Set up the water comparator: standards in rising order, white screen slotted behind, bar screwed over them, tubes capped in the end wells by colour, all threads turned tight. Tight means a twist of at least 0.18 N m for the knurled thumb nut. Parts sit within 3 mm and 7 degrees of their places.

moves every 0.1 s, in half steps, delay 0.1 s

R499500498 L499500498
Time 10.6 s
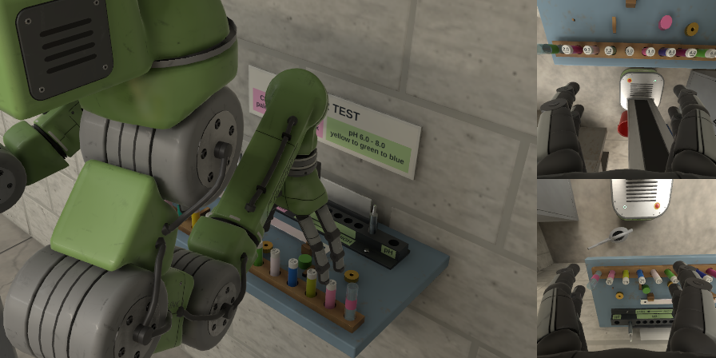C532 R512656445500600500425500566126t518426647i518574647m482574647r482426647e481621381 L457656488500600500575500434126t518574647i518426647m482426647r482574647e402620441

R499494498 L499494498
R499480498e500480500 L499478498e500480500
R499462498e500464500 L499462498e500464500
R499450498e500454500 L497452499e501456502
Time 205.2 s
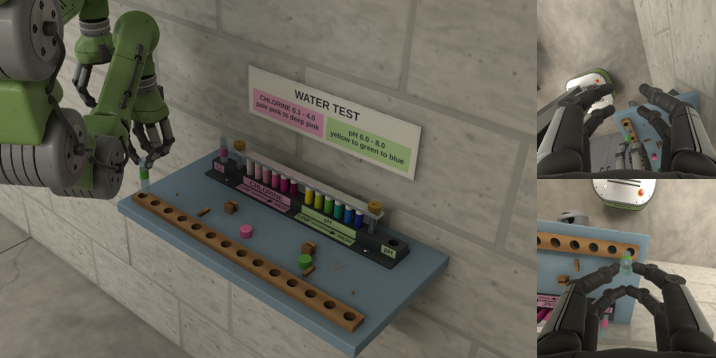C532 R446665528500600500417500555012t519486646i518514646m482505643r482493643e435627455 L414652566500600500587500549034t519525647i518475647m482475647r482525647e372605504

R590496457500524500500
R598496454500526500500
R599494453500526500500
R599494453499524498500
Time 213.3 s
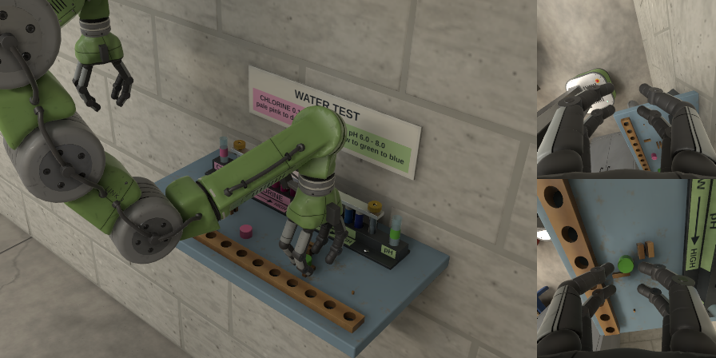C532 R523685473500600500578500563032t519476647i518524647m482524647r482476647e458634433 L415652566500600500587500549034t519525647i518475647m482475647r482525647e372605504

R497508499
hold
hold
hold
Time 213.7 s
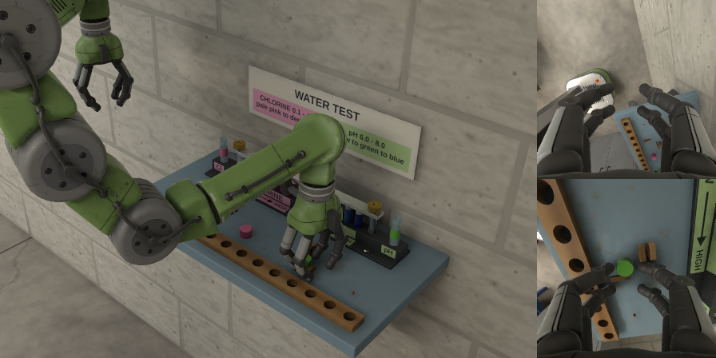C532 R523686473500600500578500563032t519476647i518524647m482524647r482476647e457634433 L415652566500600500587500549034t519525647i518475647m482475647r482525647e372605504

Rt500506500i500494500m500494500r500506500
Rt500512500i500489500m500489500r500511500
Rt500502499i500498499m500498499r500503499
Rt500505498i500491497m500492497r500509497
Rt500510495i500484493m500487494r500513494
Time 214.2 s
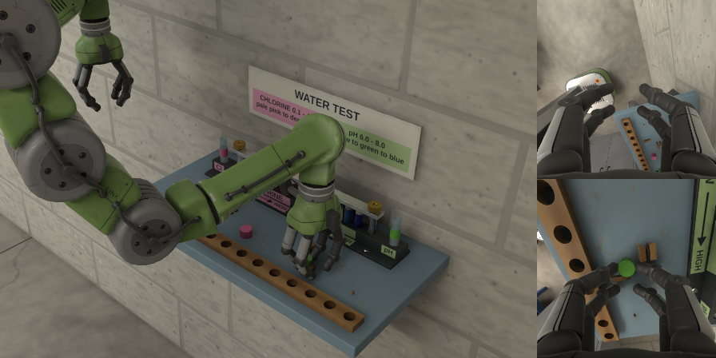C532 R523686473500600500578500563022t519481647i518520647m482518646r482483646e457634433 L415652566500600500587500549034t519525647i518475647m482475647r482525647e372605504

Rt500514495i500480493m500482493r500518493
R499488498i500482493m500487495r500513495
R499470498t500514495i500482493
R514448503500496500500
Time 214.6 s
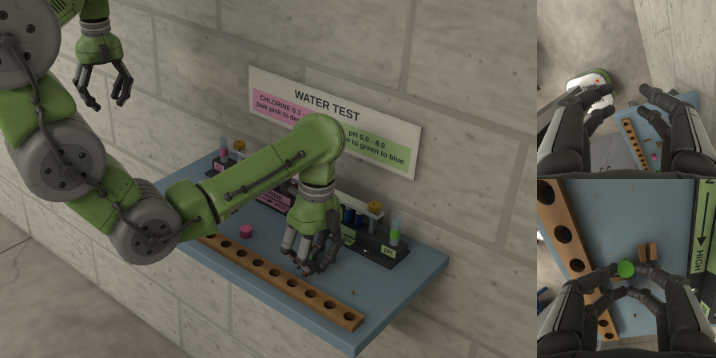C532 R523685473500600500578500563018t519483646i518517646m482506642r482494642e458634433 L415652566500600500587500549034t519525647i518475647m482475647r482525647e372605504

R536432508500486500500m500493497
R560430513500476500500
R577444517498468501500
R587454521500462500500
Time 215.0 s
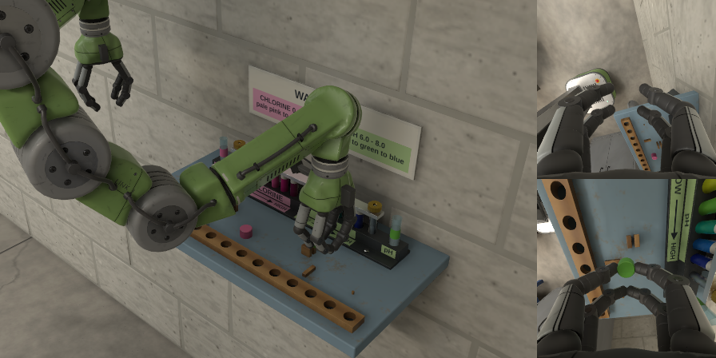C532 R529674474500600500572500570018t519483646i518517646m482506642r482494642e465629436 L415652566500600500587500549034t519525647i518475647m482475647r482525647e372605504

R587460521500462500500
R587458521500462500500
R587458521502462499500
R580464518501464497500
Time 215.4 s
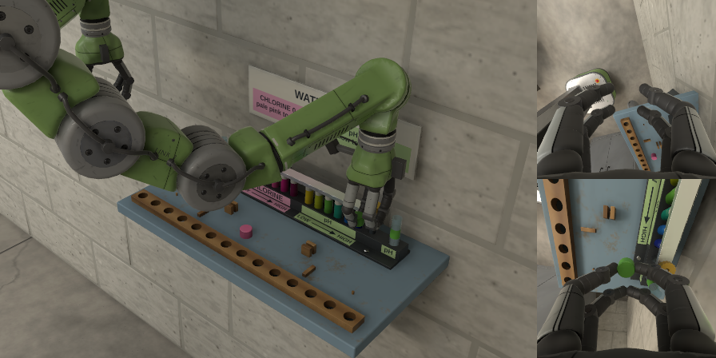C532 R550664480499600499547501588018t519483646i518517646m482506642r482494642e486612445 L415652566500600500587500549034t519525647i518475647m482475647r482525647e372605504

R570474516501470497500
R549494514501478497500
R527518508501488497500
R508528503501494497500
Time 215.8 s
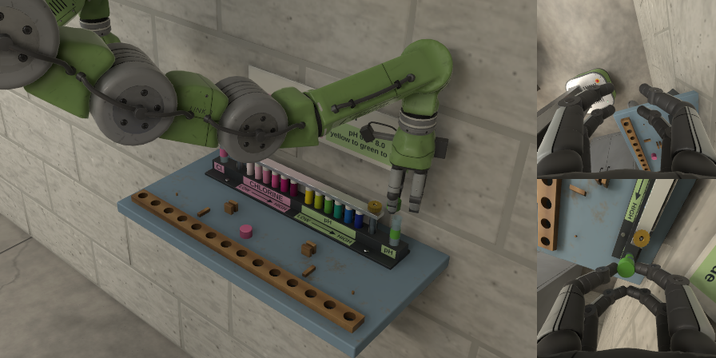C532 R564661483499600500529501596018t519483646i518517646m482506642r482494642e495599448 L415652566500600500587500549034t519525647i518475647m482475647r482525647e371605504

R500516500
hold
hold
hold
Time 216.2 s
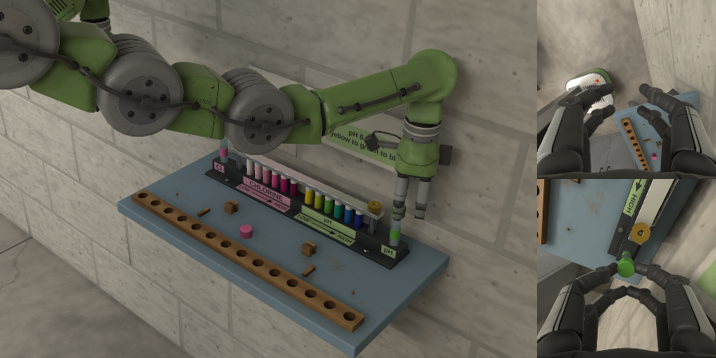C532 R565664483500600500527500596018t519483646i518517646m482506642r482494642e495599448 L415652566500600500587500549034t519525647i518475647m482475647r482525647e371605504

hold
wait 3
R495496498
hold
R496498500
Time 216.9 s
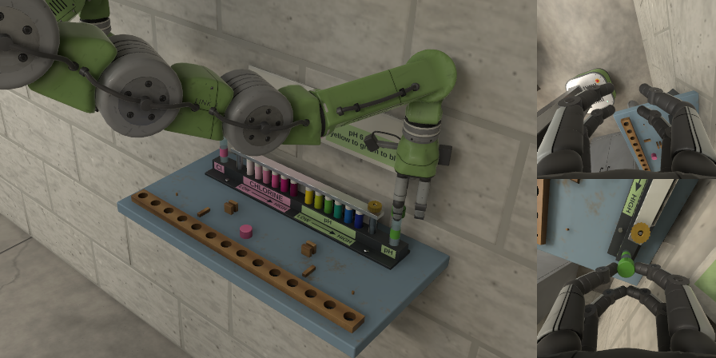C532 R565664483500600500528500596018t519483646i518517646m482506642r482494642e495600448 L415652566500600500587500549034t519525647i518475647m482475647r482525647e372605504

hold
hold
R495500498
R495504498
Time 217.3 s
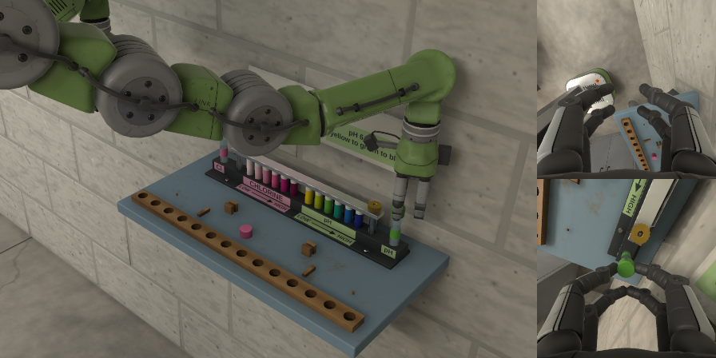C532 R565664483500600500528500596018t519483646i518517646m482506642r482494642e495600448 L415652566500600500587500549034t519525647i518475647m482475647r482525647e371605504

R495510498
R497512497
R497512499
R497508499
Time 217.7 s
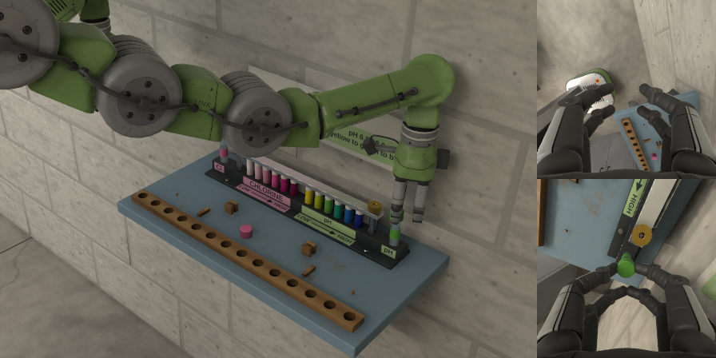C532 R564667483500600500528500596018t519483646i518517646m482506642r482494642e495600448 L415652566500600500587500549034t519525647i518475647m482475647r482525647e371605504

hold
hold
hold
Rt500510496i500486495m500495498r500505498
R497496499t500504499i500495499m500498500r500502500
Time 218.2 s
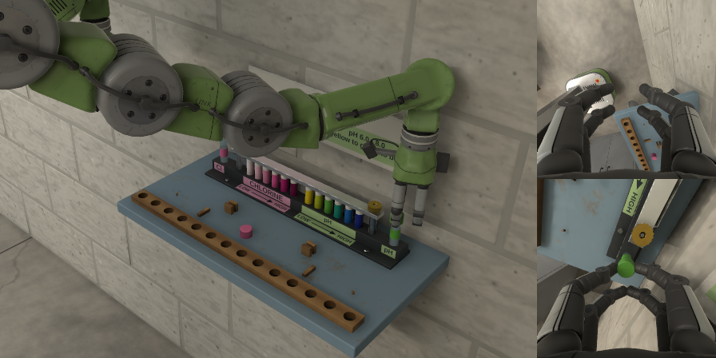C532 R564668483500600500528500596018t519483646i518517646m482506642r482494642e495600448 L415652566500600500587500549034t519525647i518475647m482475647r482525647e372605504

Rt500499500i500501500m500501500r500499500
Rt500499500m500501500r500499500
Rt500498500i500501500m500502500r500498500
R495496498t500498500i500502500m500502500r500498500
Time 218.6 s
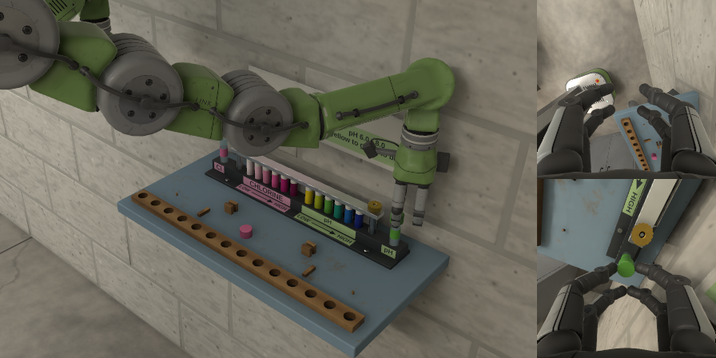C532 R564668483500600500528500596022t519481647i518519646m482508643r482492643e495600448 L415652566500600500587500549034t519525647i518475647m482475647r482525647e371605504

R497490497t500497500i500502500m500503500r500497500
R497484499t500498500m500502500
R497478499t500499500m500507502r500492502
R497478499m500509503r500491503
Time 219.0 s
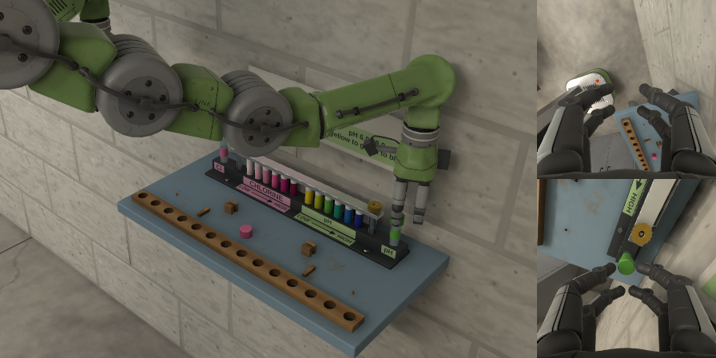C532 R564665483500600500528500596027t519478647i518521646m482511643r482489643e495600448 L415652566500600500587500549034t519525647i518475647m482475647r482525647e371605504

R497484497m500509503r500491503
Rm500506502r500494502
Ri500501500m500504501r500496501
hold
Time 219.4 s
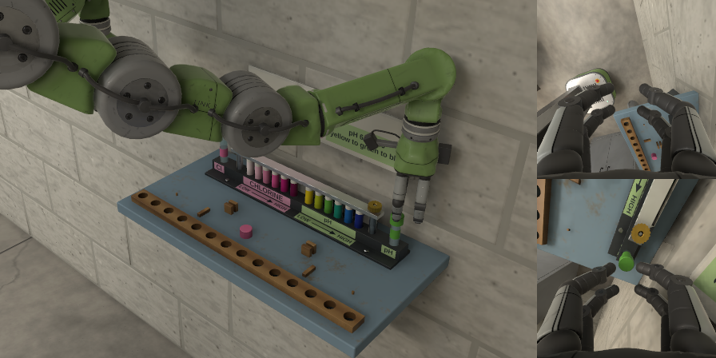C532 R564664483500600500528500596027t519478647i518521646m482520646r482480646e495600448 L415652566500600500587500549034t519525647i518475647m482475647r482525647e371605504

hold
hold
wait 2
R497498499t500502500i500499500m500500501r500501500
R497500499t500505500i500496500m500496500r500504500
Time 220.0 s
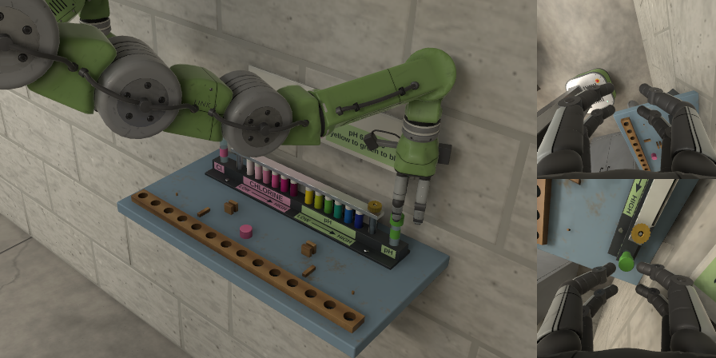C532 R564664483500600500528500596028t519478647i518522646m482521646r482479646e495600448 L415652566500600500587500549034t519525647i518475647m482475647r482525647e371605504

Rm500496500
Rt500505500i500496500m500495500r500504500
Rt500505500i500496500m500496500r500504500
Rt500505500i500496500m500496500r500504500
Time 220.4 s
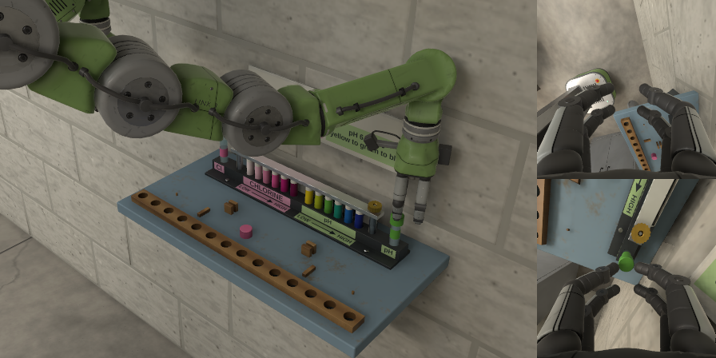C532 R565664483500600500528500596018t519484647i518518646m482517646r482483646e495599448 L415652566500600500587500549034t519525647i518475647m482475647r482525647e371605504

Rt500505500i500496500m500495500r500504500
Rt500505500i500496500m500495500r500504500
Rt500505500i500496500m500495500r500504500
Rt500505500i500496500m500495500r500504500
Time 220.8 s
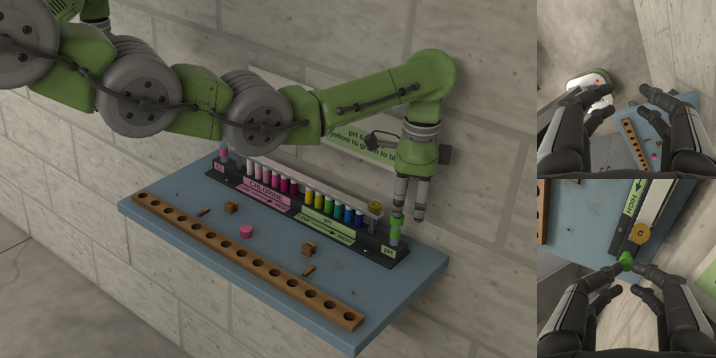C532 R565664483500600500528500596007t519491647i518513646m482512647r482487646e495599448 L415652566500600500587500549034t519525647i518475647m482475647r482525647e371605504

R496502500t500505500i500496500m500495500r500504500
R496508500t500503500i500496500m500495500r500504500
R497514499i500496500m500496500r500504500
R495524498i500495500r500504500
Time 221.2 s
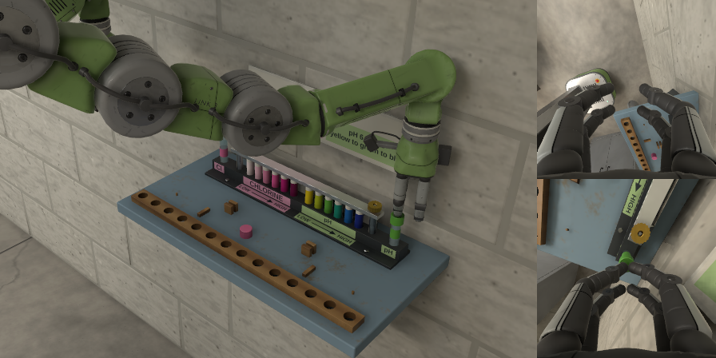C532 R565664483500600500528500596000t519495646i518510647m482507647r482492646e495599448 L415652566500600500587500549034t519525647i518475647m482475647r482525647e372605504

R495534498i500495500r500504500
R494542496t500505498i500492497m500491496r500508497
R496542495t500518490i500475486m500474484r500525485
R496540495t500528482i500462473m500460470r500538471
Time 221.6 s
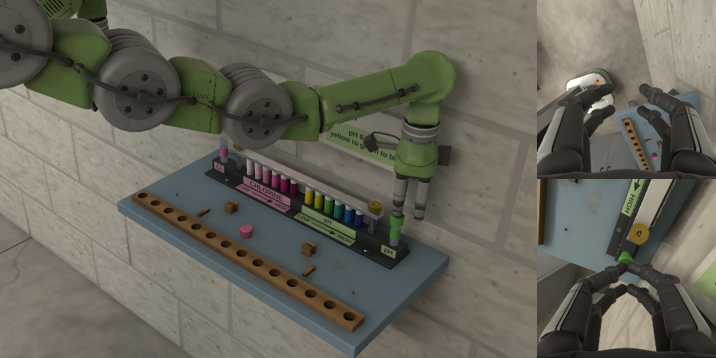C532 R565665483501600501528499596000t519495646i518508646m482506647r482494647e497597449 L414652566500600500587500549034t519525647i518475647m482475647r482525647e372605504

R497526497t500530479i500459468m500458465r500541466
R495510498t500528481i500460470m500458466r500540467
R495496498r500540468
R497484497
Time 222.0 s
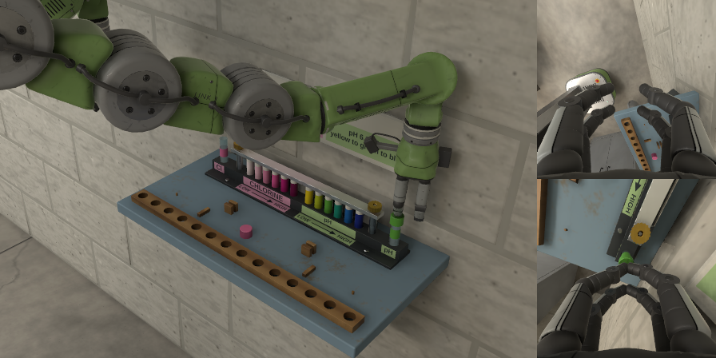C532 R565665484500600500527500596000t519497644i518506645m482504646r482495645e496598449 L415652566500600500587500549034t519525647i518475647m482475647r482525647e372605504

R496482495
R494486496
hold
hold
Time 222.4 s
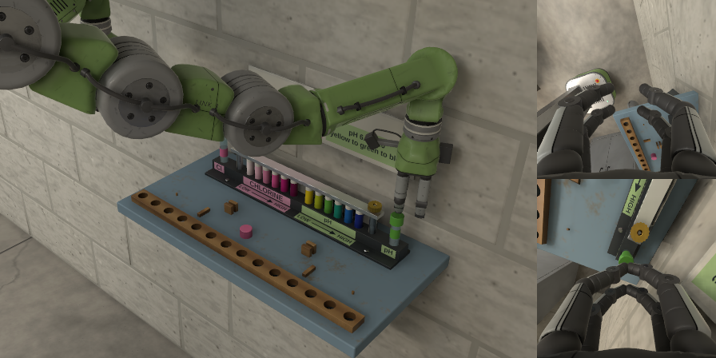C532 R565663483500600500528500596000t519497644i518506645m482504646r482495645e495600448 L415652566500600500587500549034t519525647i518475647m482475647r482525647e371605504

hold
hold
hold
R489484494500498500500t500525482i500463472m500462469r500537470
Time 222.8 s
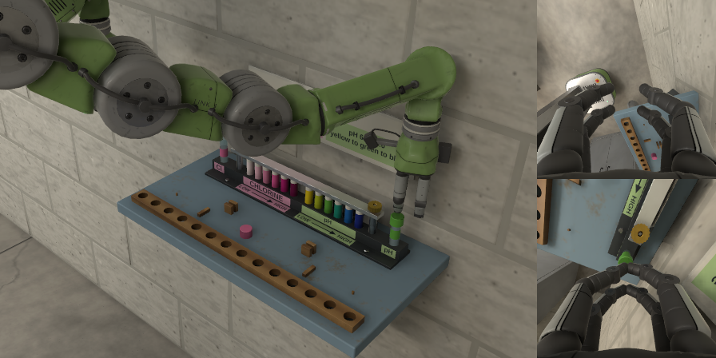C532 R565663483500600500528500596000t519497644i518506645m482504646r482495645e495599448 L415652566500600500587500549034t519525647i518475647m482475647r482525647e372605504

R476474489500494500500t500511491i500478485m500478483r500522484
R451478482500484500500t500488500i500505499m500507498r500494498
R426490480500476500500t500474502i500522502m500525501r500477501
R414504493500468500500t500476503i500524504m500525503r500476503
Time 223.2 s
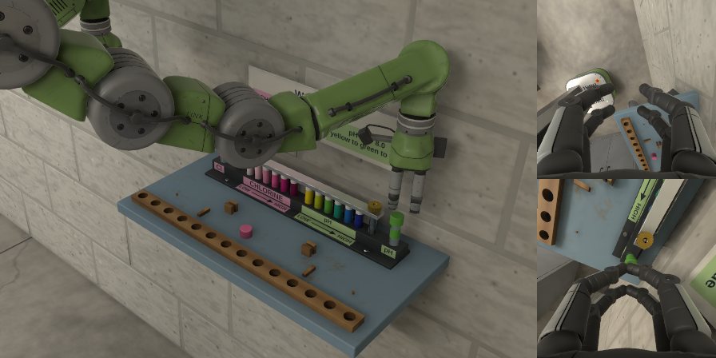C532 R558660481500600500520500598000t519491644i518507643m482507644r482493644e487609445 L415652566500600500587500549034t519525647i518475647m482475647r482525647e371605504

R415514510498464501500t500485502m500519503r500482503
R419524524499462503500i500508501m500507501
R420526532499460503500i500502500r500498500
R422526531499460503500t500501500
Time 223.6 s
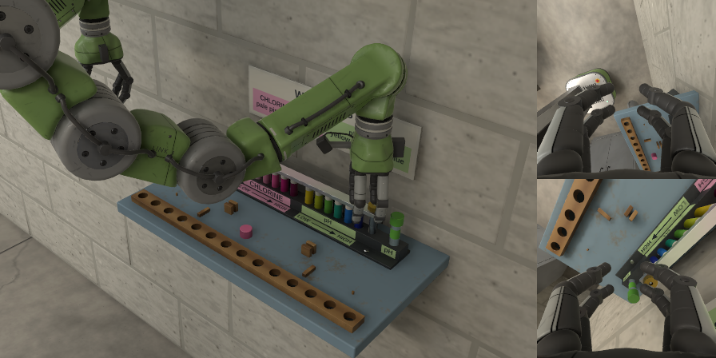C532 R543662482501600500498500600041t519471647i518528647m482528647r482472647e478617444 L415652566500600500587500549034t519525647i518475647m482475647r482525647e372605504

R422524531500462500500i500499500m500499500r500501500
R421524529500462500500
R421524529500462500500
R421524529501462502500t500501500
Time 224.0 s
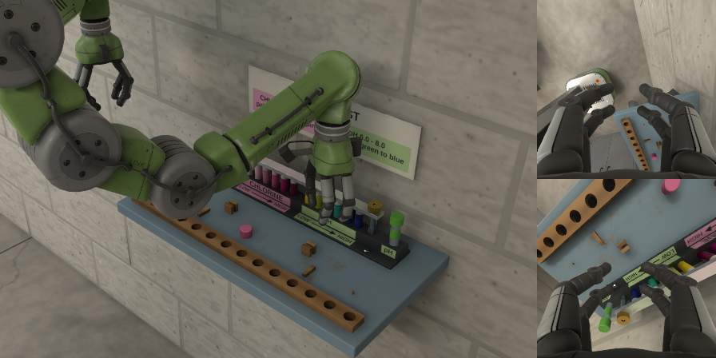C532 R525668490501600500467500594040t519472647i518528647m482528647r482472647e464625444 L415652566500600500587500549034t519525647i518475647m482475647r482525647e372605504

R421526529501462502500i500499500m500499500r500501500
R421526529500462500500
R421526529500462500500
R421524529501462502500
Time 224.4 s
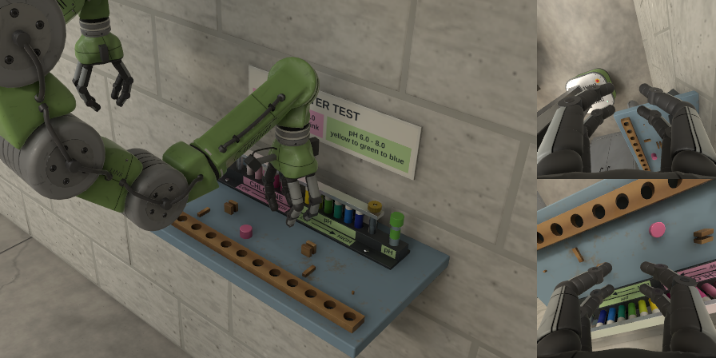C532 R509674496501600500442500582038t519473647i518527647m482527647r482473647e455629442 L415652566500600500587500549034t519525647i518475647m482475647r482525647e372605504

R426524525501464502500
R445528519500474500500
R465530511500484500500
R486520504
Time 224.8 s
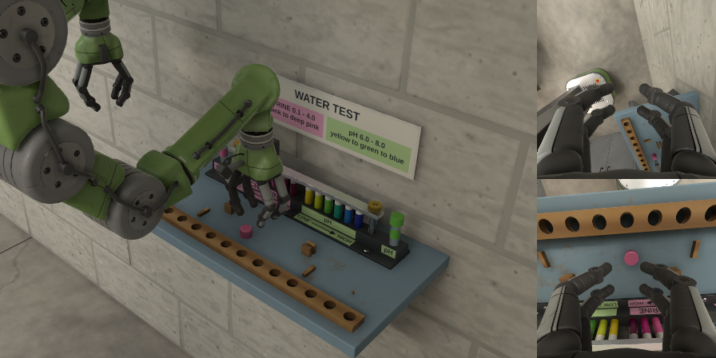C532 R496680502501600500426501567038t519473647i518527647m482527647r482473647e449632441 L415652566500600500587500549034t519525647i518475647m482475647r482525647e372605504

hold
hold
R499498498
hold
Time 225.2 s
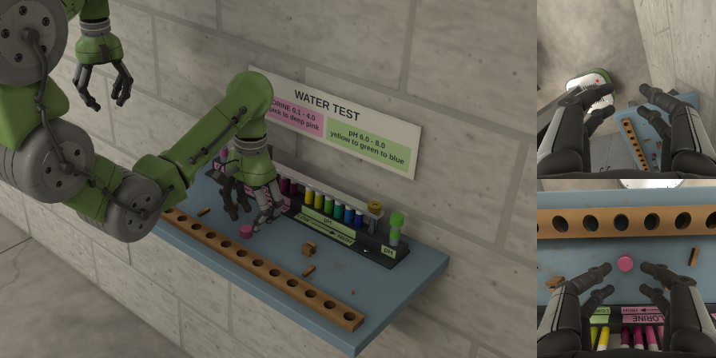C532 R495682502500600500425500566038t519473647i518527647m482527647r482473647e449632441 L415652566500600500587500549034t519525647i518475647m482475647r482525647e372605504

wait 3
R501498497
R501500497
R501500497
hold
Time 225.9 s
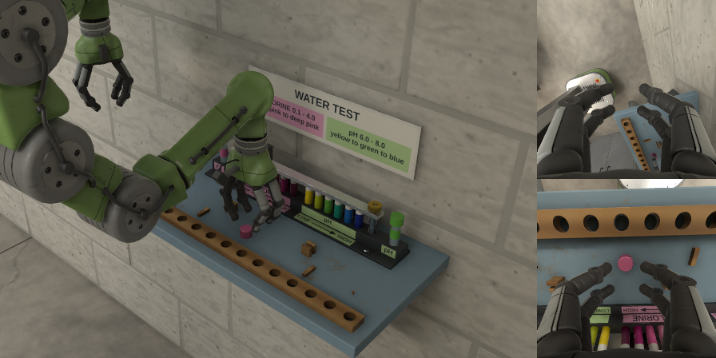C532 R495682502500600500425500566038t519473647i518527647m482527647r482473647e449632441 L415652566500600500587500549034t519525647i518475647m482475647r482525647e372605504

hold
hold
R499510498
R501522497
R499524498
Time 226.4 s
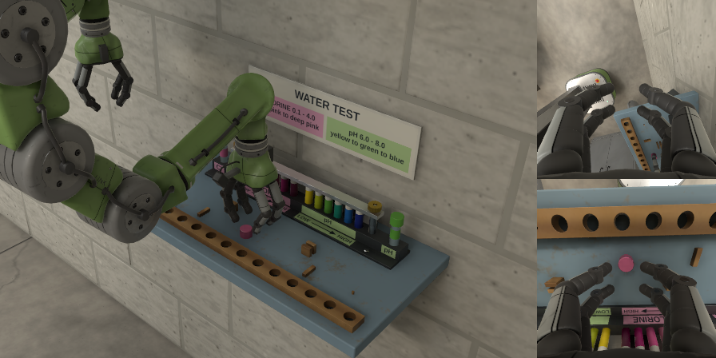C532 R495683502500600500425500566038t519473647i518527647m482527647r482473647e449632441 L415652566500600500587500549034t519525647i518475647m482475647r482525647e372605504

R499516498
R499508498
hold
hold
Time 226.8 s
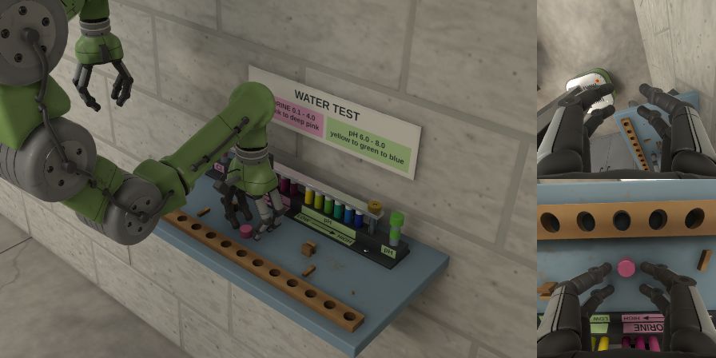C532 R495686502500600500425500566038t519473647i518527647m482527647r482473647e449633441 L415652566500600500587500549034t519525647i518475647m482475647r482525647e372605504

hold
Rt500505500i500493500m500494500r500506500
Rt500511500i500487500m500488500r500512500
Rt500512500i500487499m500487500r500513500
Rt500510500i500493499m500494499r500506499
Rt500499500i500499499m500494500r500506500
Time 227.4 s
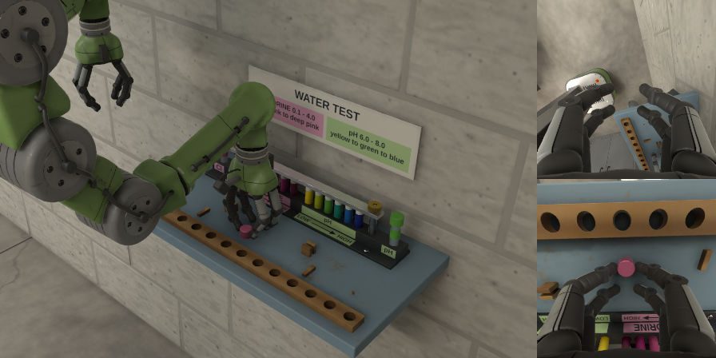C532 R495686502500600500425500566020t519482647i518518648m482515647r482485647e449633440 L415652566500600500587500549034t519525647i518475647m482475647r482525647e372605504

Rt500505497i500489496m500493497r500507497
Rt500510495i500481492m500486494r500513494
Rt500516493i500477490m500483491r500517491
R498492501t500515494i500478491m500488494r500512494
